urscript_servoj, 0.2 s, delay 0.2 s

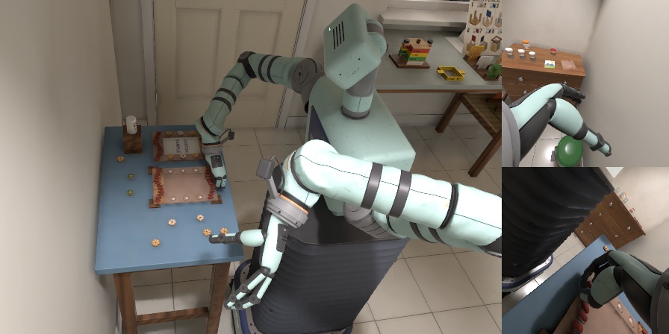R joints 37 66 -57 120 103 -59 -36, 328 -168 11, 0 0 -100, -16 99 0, 0, tips 15 35 90, 17 44 92, 5 37 57. L joints 40 139 -8 127 -116 88 -40, 425 411 479, 83 -2 -55, 16 -95 28, 81, tips 13 10 103, 18 -89 104, 3 -89 105. Torso joints 216. Base. Camera 512 722 1023, -22 -67 -71, -98 17 13
servoj([0.6509, 1.1547, -0.9883, 2.0939, 1.8026, -1.0358, -0.6362]) # right
rq_move(255) # right
set_thumb([0.015, 0.035, 0.090]) # right
set_index([0.017, 0.044, 0.092]) # right
set_middle([0.005, 0.037, 0.057]) # right
servoj([0.7016, 2.4185, -0.1415, 2.2202, -2.0321, 1.5393, -0.6926]) # left
rq_move(0) # left
set_thumb([0.013, 0.010, 0.103]) # left
set_index([0.018, -0.089, 0.104]) # left
set_middle([0.003, -0.089, 0.105]) # left
set_torso([0.216])
set_base([0.000, 0.000, 0.0000])

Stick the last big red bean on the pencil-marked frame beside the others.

servoj([0.6562, 1.1373, -0.9908, 2.0597, 1.8116, -1.0397, -0.6565]) # right
rq_move(254) # right
set_thumb([0.015, 0.036, 0.089]) # right
set_index([0.017, 0.043, 0.091]) # right
set_middle([0.005, 0.037, 0.056]) # right
